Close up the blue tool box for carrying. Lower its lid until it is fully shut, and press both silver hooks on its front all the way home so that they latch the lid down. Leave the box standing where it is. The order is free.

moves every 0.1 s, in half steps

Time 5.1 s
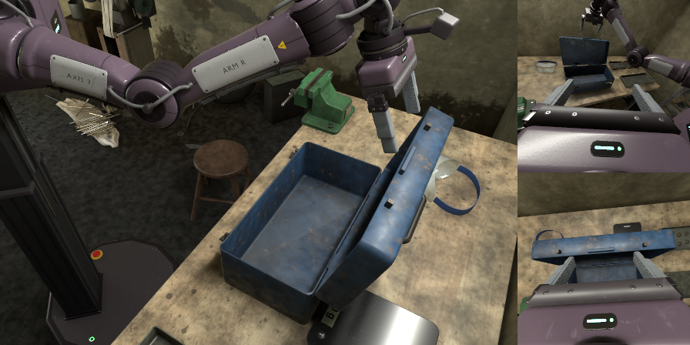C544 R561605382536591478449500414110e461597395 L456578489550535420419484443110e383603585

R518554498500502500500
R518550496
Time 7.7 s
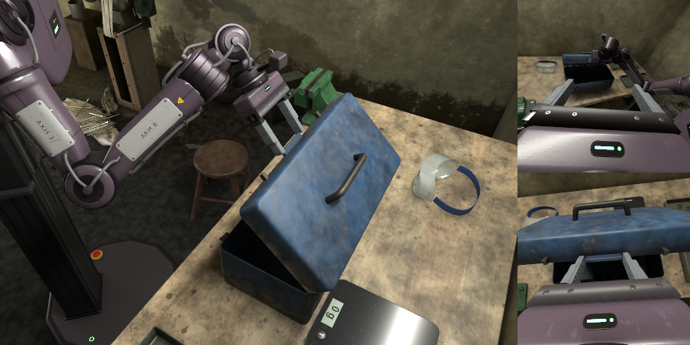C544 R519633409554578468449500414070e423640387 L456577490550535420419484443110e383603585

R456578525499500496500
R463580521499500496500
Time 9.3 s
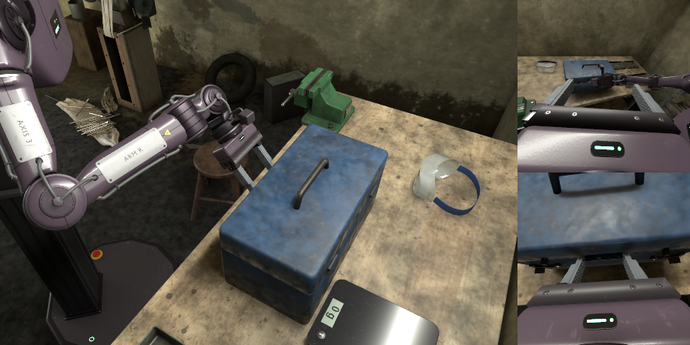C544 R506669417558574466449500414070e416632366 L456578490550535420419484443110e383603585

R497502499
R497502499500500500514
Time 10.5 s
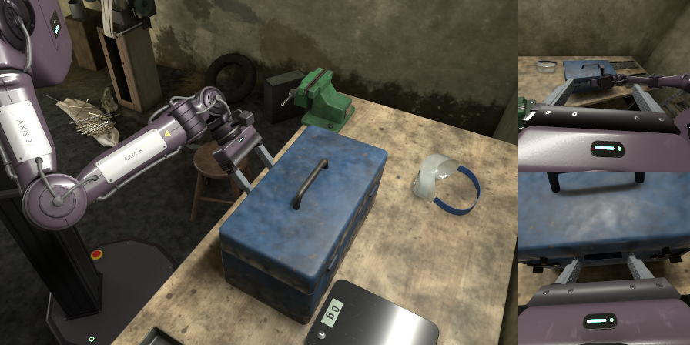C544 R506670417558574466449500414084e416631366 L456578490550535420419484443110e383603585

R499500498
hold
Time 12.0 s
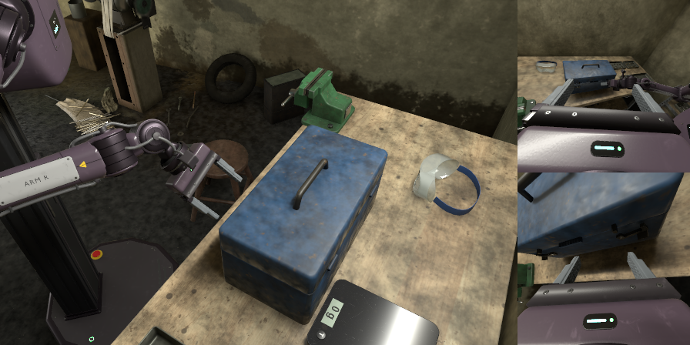C544 R484670403568573495451540422088e370627358 L456577489549535420419484443110e384603585

R472504429510508480500
R487502449505506484500
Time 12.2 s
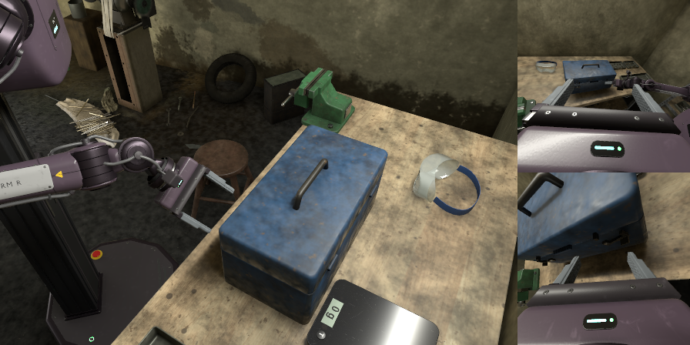C544 R482670396572569496452546425088e362620356 L456577489550535420419484443110e383603585

R498500469503504489500
R502498487502502493500
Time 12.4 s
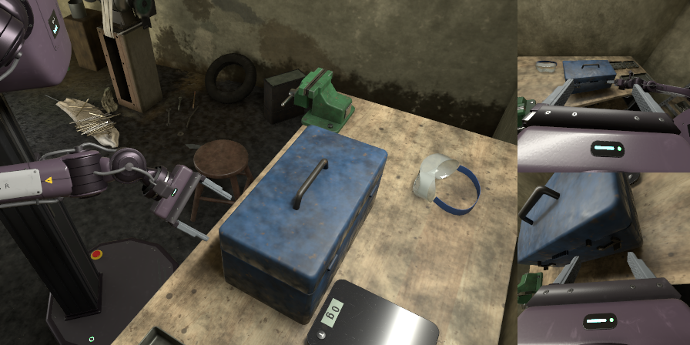C544 R481671391576564496454550427088e359619356 L456578489550535420419484443110e384603585

hold
hold
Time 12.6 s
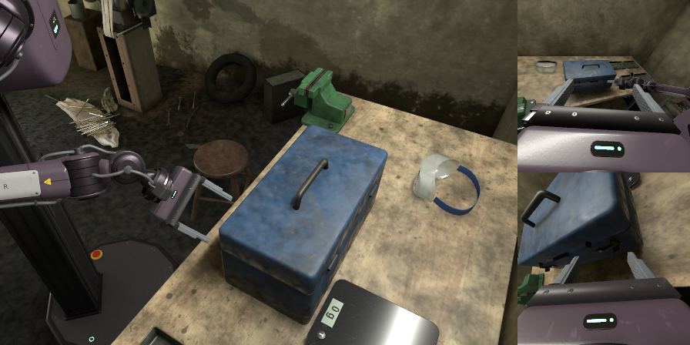C544 R482671391577563496454551427088e358618356 L456578490549535420419484443110e384603585

hold
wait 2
R498498501
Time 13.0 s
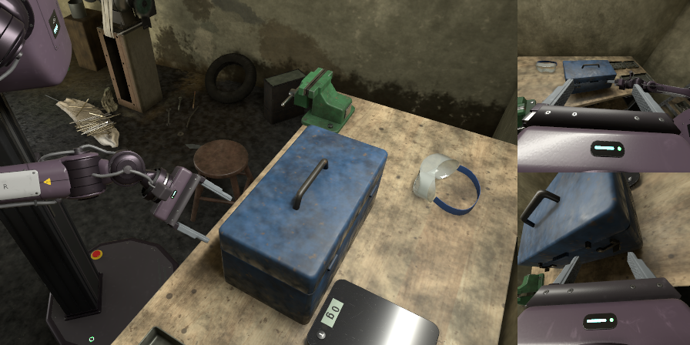C544 R482671391577564496454551427088e358618356 L456578489550535420419484443110e384603585

hold
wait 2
R509502501
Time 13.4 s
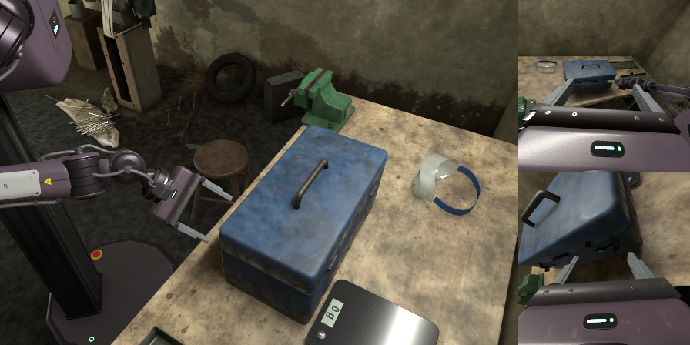C544 R482671391577564496454551427088e358618356 L456578489550535420419484443110e384603585

R519504500502500499500
R525508494502498499500
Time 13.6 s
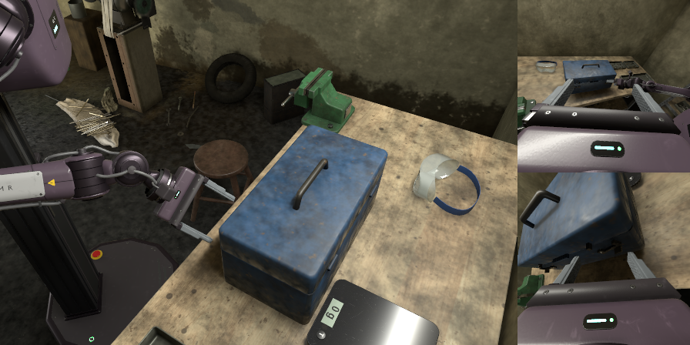C544 R484671391577563496454552428088e360620356 L456578490550535420419484443110e384603585

R526510489502498499496
R520508489
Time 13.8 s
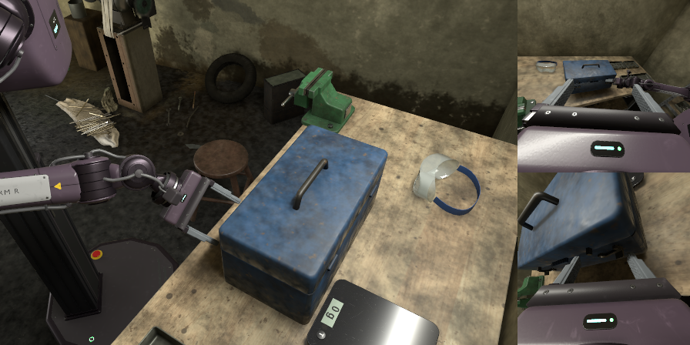C544 R487672390577563497455552428088e363621356 L456578490550535420419484443110e384603585

R510504492500500500475
R504498499492500503500
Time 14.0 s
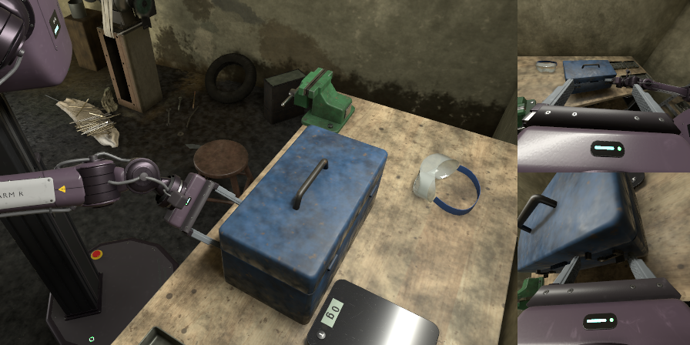C544 R489673389577563497455552428087e364622356 L456578489550535420419484443110e384603585

R501496504484500510465e530502488
R503492508479498513500
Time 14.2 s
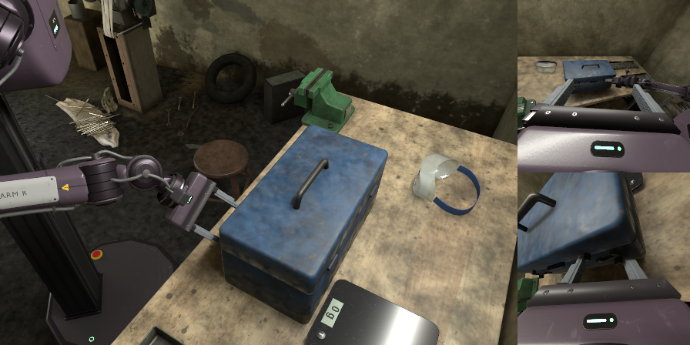C544 R489672389575565494453546425061e367622355 L456577489550535420419484443110e384603585

R502498506474500517490
R502502506472500518490
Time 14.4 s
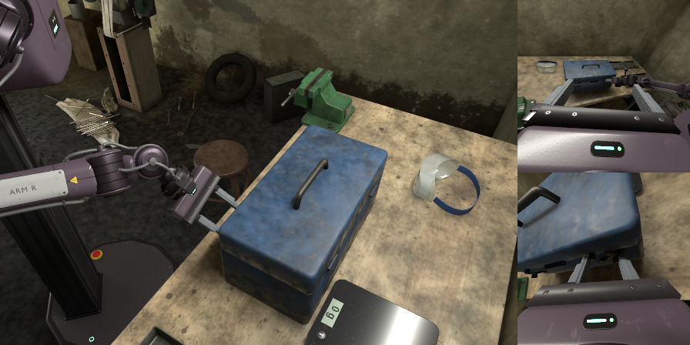C544 R489672390571569487451536421052e372623353 L456578490550535420419484443110e383603585

R503500508472498518490
R502500506471498520482
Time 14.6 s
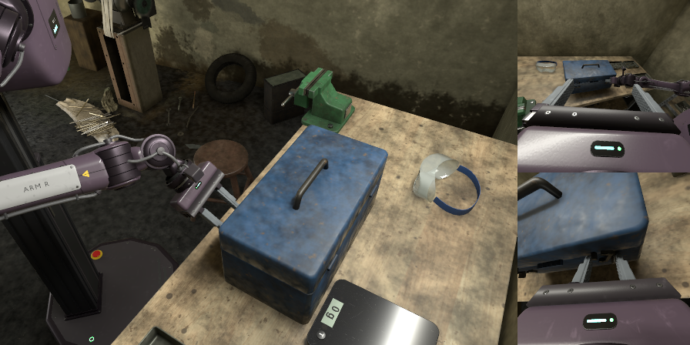C544 R490672390567572480449524417043e378623352 L456578489550535420419484443110e383603585

R503498508472498518467
R499502504476500516500
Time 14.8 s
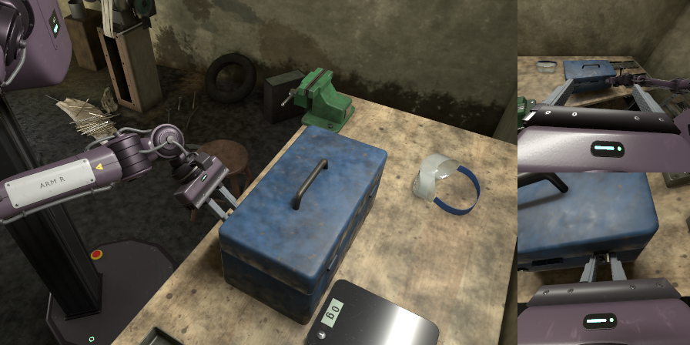C544 R491671392562574472449511415022e385623351 L456578490550535420419484443110e383603585

R499502503481500513500
R501500502490500508500
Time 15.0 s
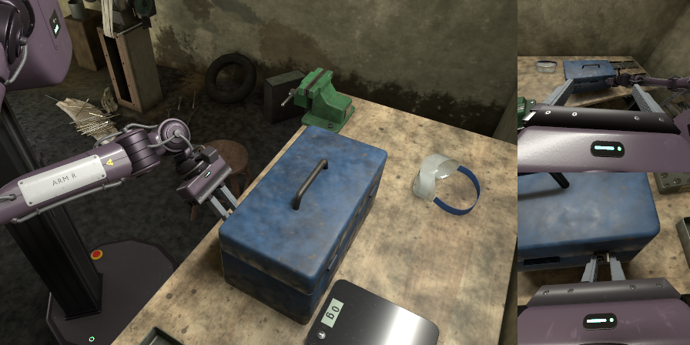C544 R491671391558574467448503415021e390623351 L456578490550535420419484443110e384603585

hold
R499500503
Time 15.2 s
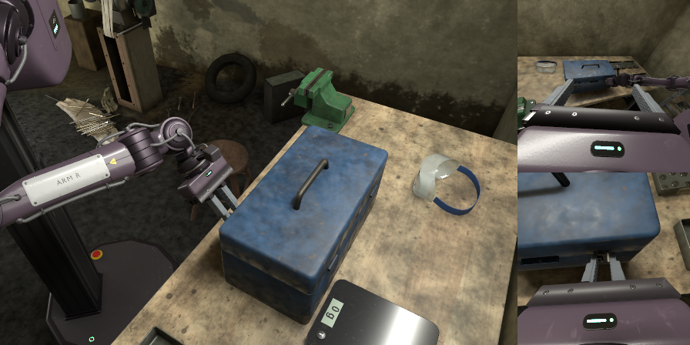C544 R491671391557574466448500415021e391624352 L456577489550535420419484443110e383603585

hold
R498498501500500500500
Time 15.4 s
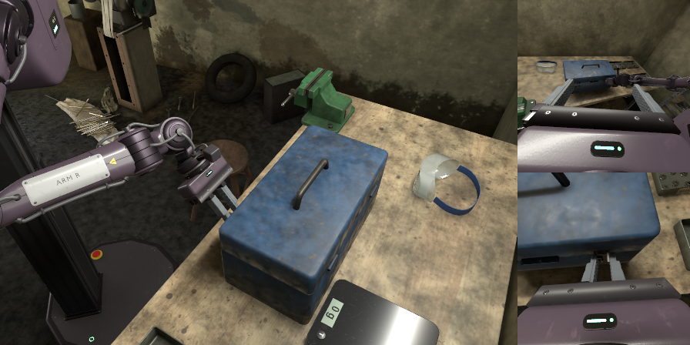C544 R491671391557574466448500414021e391624352 L456577489550535420419484443110e383603585

hold
hold
hold
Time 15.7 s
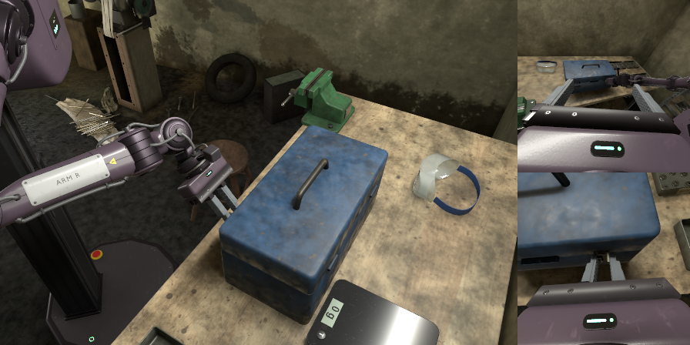C544 R491671391557574466448500414021e390624352 L456578489550535420419484443110e383603585

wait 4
R498498501500500500510
hold
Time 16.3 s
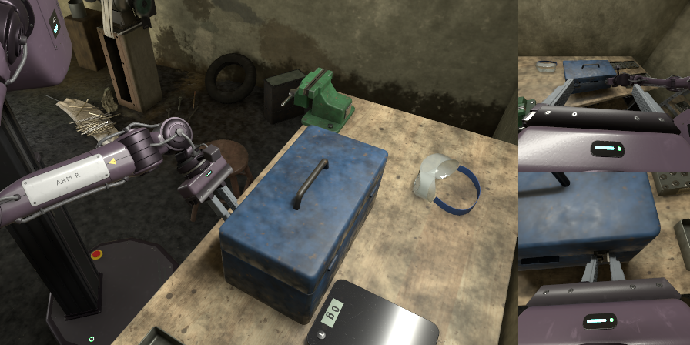C544 R491671391557575466448500414021e390624352 L456578489550535420419484443110e383603585

hold
hold
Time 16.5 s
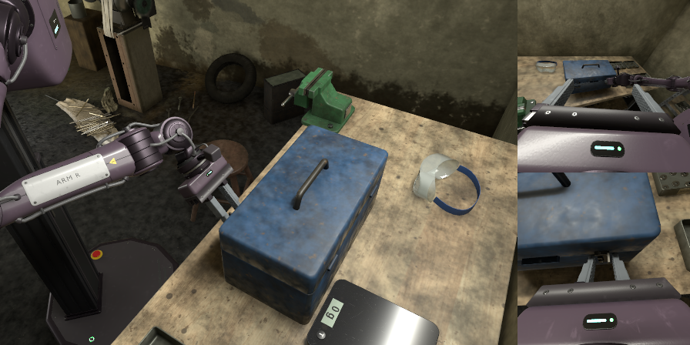C544 R491671392557574466448500414031e390624352 L456578489550535420419484443110e383603585

R496500499500500500540
R489496506500500500540
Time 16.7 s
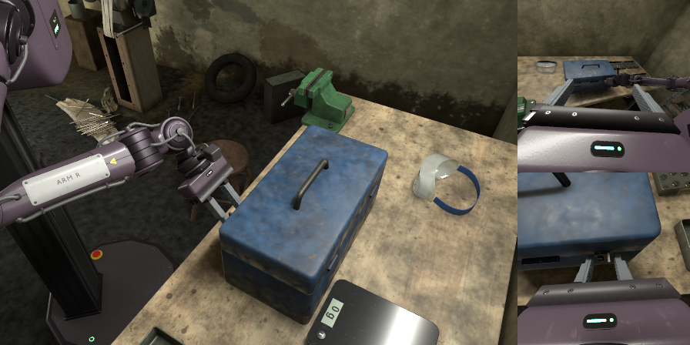C544 R491671392557575466448500414045e390624352 L456578489550535420419484443110e383603585

R480492515498500501540
R479492537496500506529
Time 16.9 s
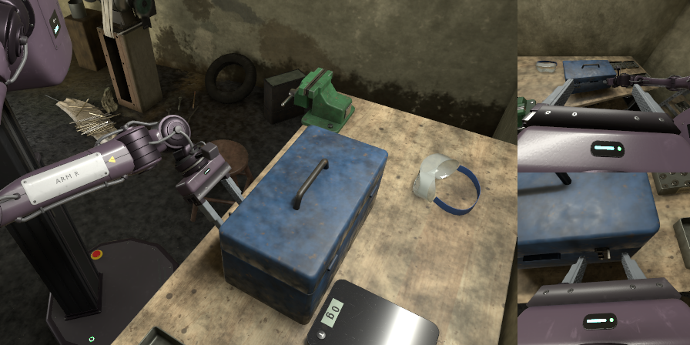C544 R490671393557575466448500414066e391623351 L456578489550535420419484443110e383603585

R487494563489500512500
R506498582484500516500
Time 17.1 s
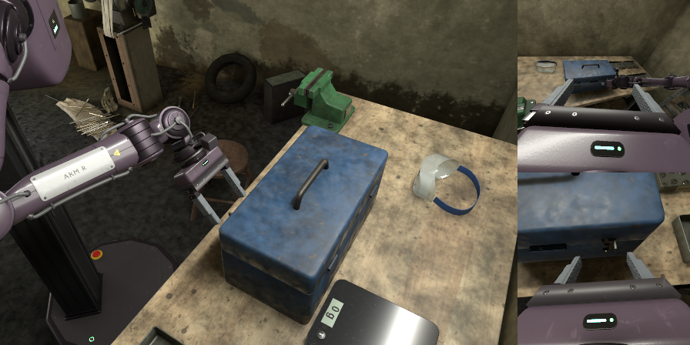C544 R487670400554576463448495414088e397625353 L455577489550535420419484443110e383603585

R528498590482498516500
R541500592482498515500
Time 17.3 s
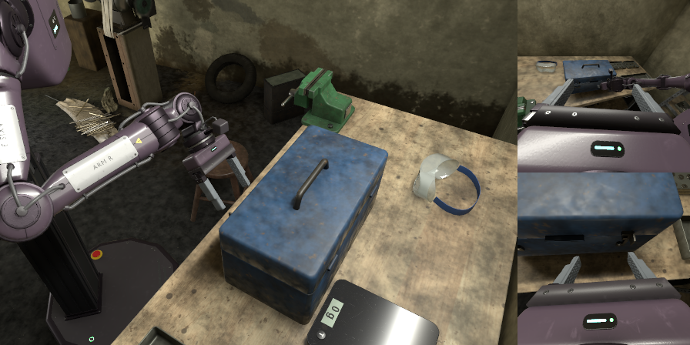C544 R490670409549576458449485415088e408630361 L456578489550535420419484443110e383603585

R545498590482496510500
R548498587484496508500
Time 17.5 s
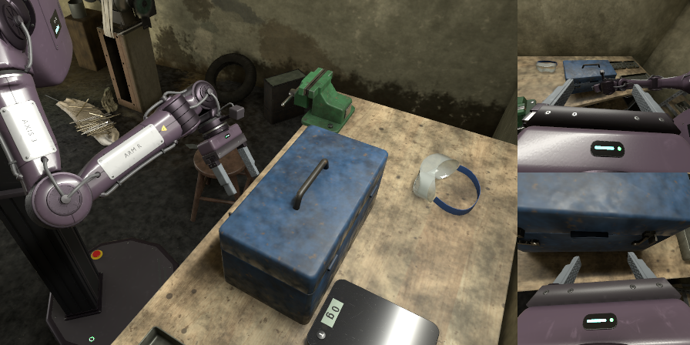C544 R496671419546575452451477416088e419633370 L456578490550535420419484443110e384603585

R550498587483496506500
R551498584483496506500
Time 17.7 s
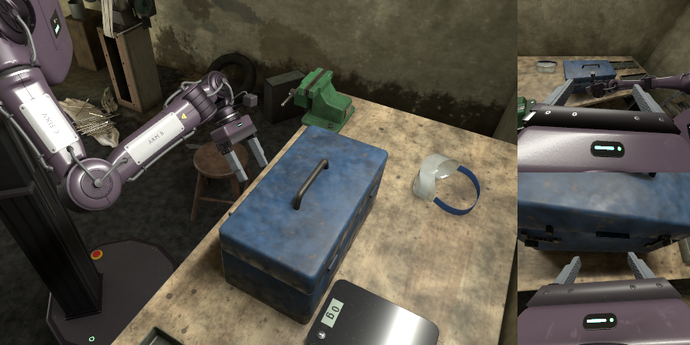C544 R501671429545572448453470417088e428634381 L456578490550535420419484443110e383603585

R553498583481494506500
R554498579480494504500
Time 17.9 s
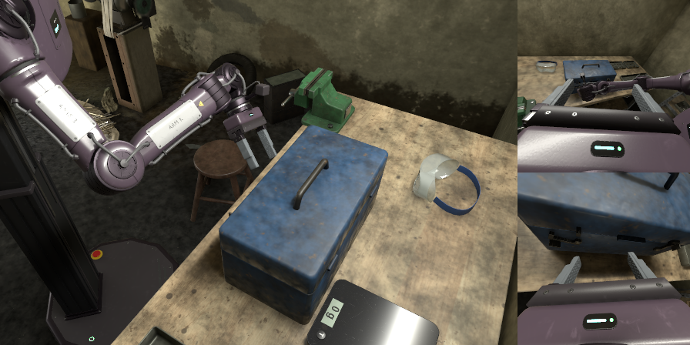C544 R507671438544569443455462419088e436632392 L456578490550535420419484443110e383603585

R554498573479494501500
R543498553481496500500
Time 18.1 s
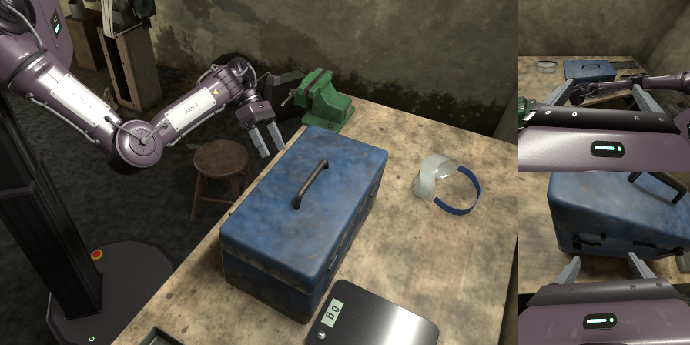C544 R514671447545565438457455422088e443629403 L456578490550535420419484443110e383603585

R528496528487496500500
R513496508493498498500
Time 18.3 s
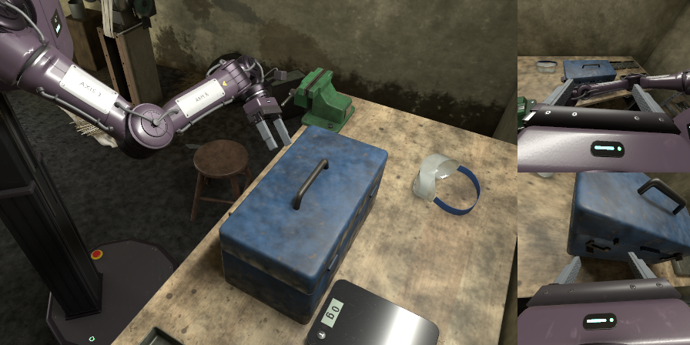C544 R517670451546561435458450424088e446626409 L456578490550535420419484443110e383603585

R503498497
R500500494500500500500
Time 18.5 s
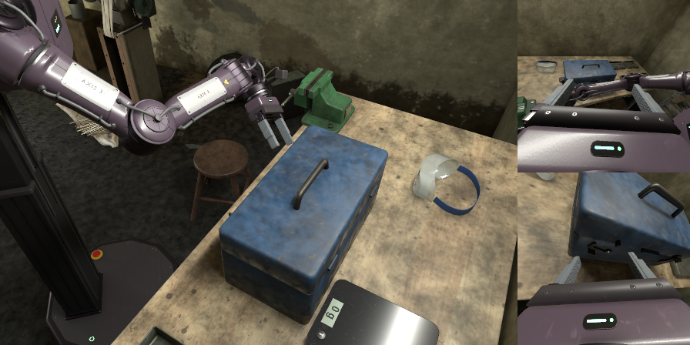C544 R518670451546560434458450425088e446625410 L456578490550535420419484443110e383603585

hold
hold
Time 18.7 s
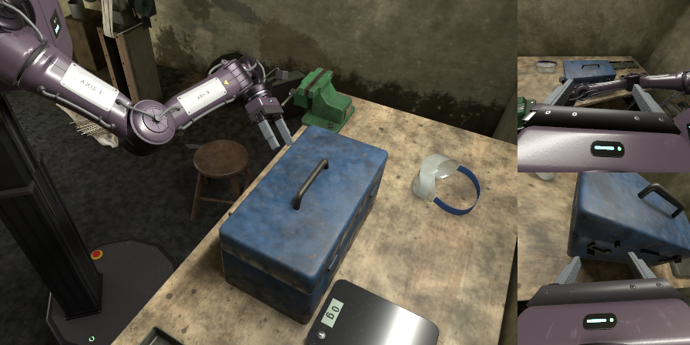C544 R518670451546560434458450425088e446625410 L456577490550535420419484443110e383603585

R500500494
R503504482498500501500
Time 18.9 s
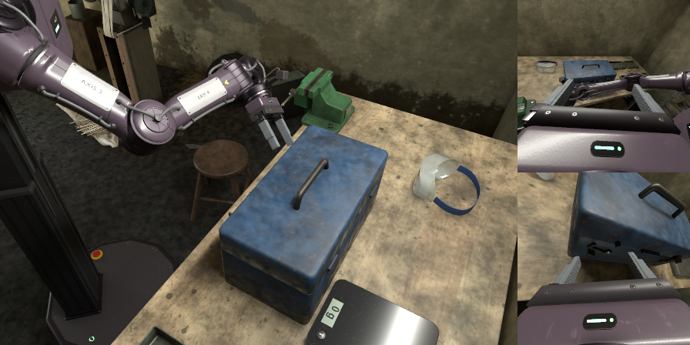C544 R518670450546560434458450425088e446625410 L456578490550535420419484443110e383603585

R511508475
R519510475499502503495
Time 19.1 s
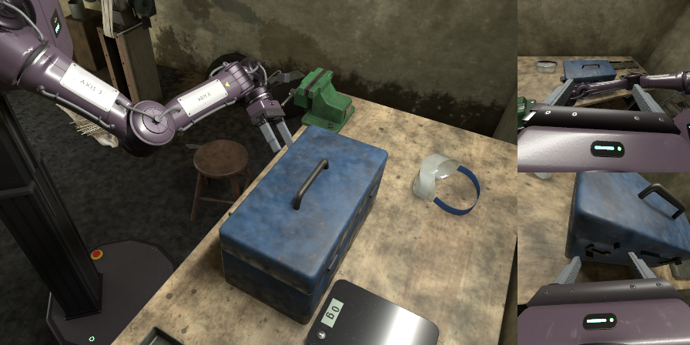C544 R520672448546559434458449425088e446625409 L456578490550534420419484443110e383603585

R520510478499502503500
R515506487498502501474
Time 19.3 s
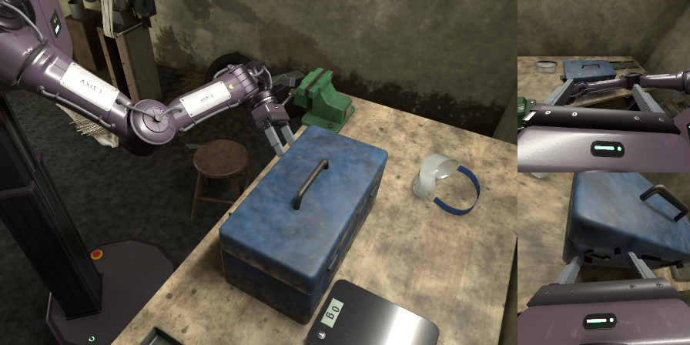C544 R522673446544559433458448426083e447625409 L456578490550535420419484443110e383603585

R506502492503500497500
R499496492512500492480
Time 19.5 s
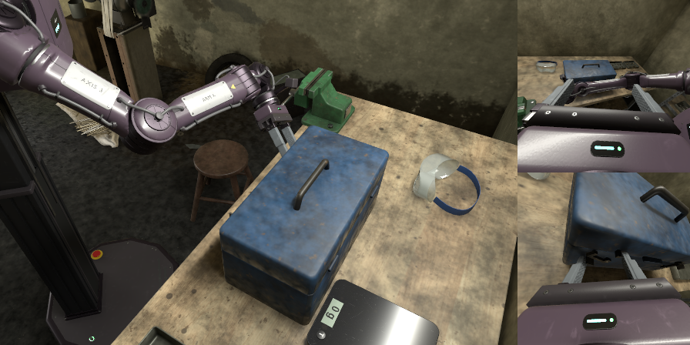C544 R523673445544559432457448426067e447624409 L456578490550535420419484443110e383603585

R495502491521500489500
R497504492527500487485
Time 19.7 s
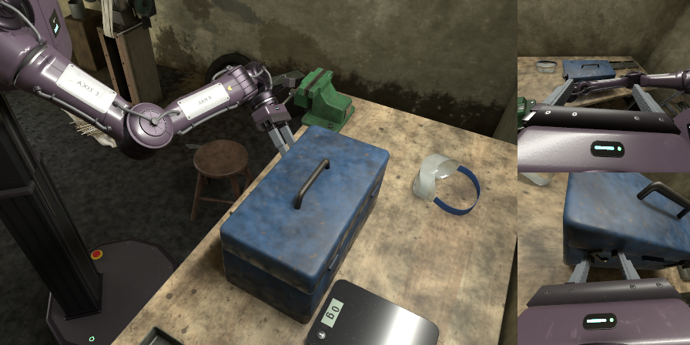C544 R523672445547562438455457422052e446625405 L455577490550534420419484443110e383603585

R497500491528500484500
R496504493530500484490
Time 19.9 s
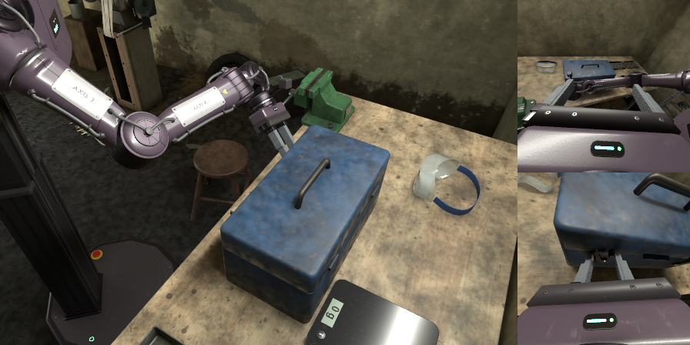C544 R523672444551565444452468418039e445626400 L456578490550535420419484443110e383603585

R494500489530500484487
R493500492528500484490
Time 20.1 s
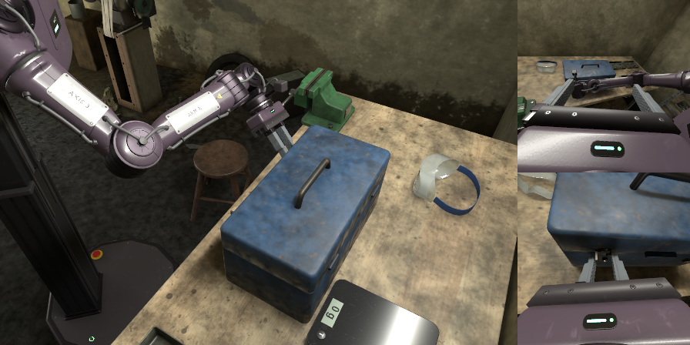C544 R522672443555568452450481415027e442627394 L456578490550535420419484443110e383603585

R492498490527502485483
R492500490523502486500
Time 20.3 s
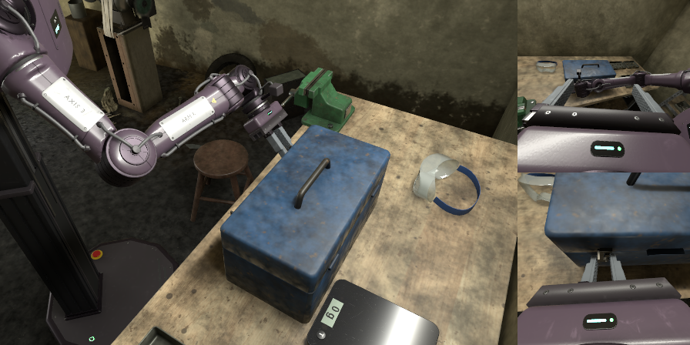C544 R522672443559569459449492414022e440628389 L456578490550535420419484443110e383603585

R494498489514500491500
R495498491505500496500
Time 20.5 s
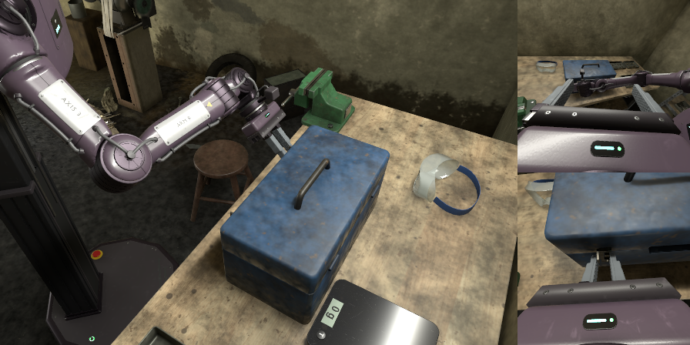C544 R522672442562569463449499414021e439628386 L456578490550535420419484443110e383603585

hold
hold
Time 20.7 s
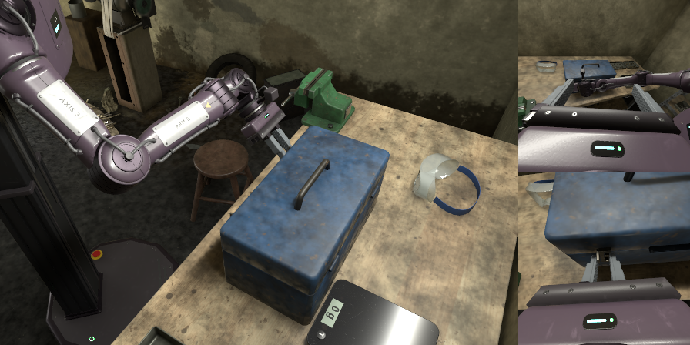C544 R521672442562569463449500414021e439628386 L456578490549535420419484443110e383603585

R499498496500500500512
hold
hold
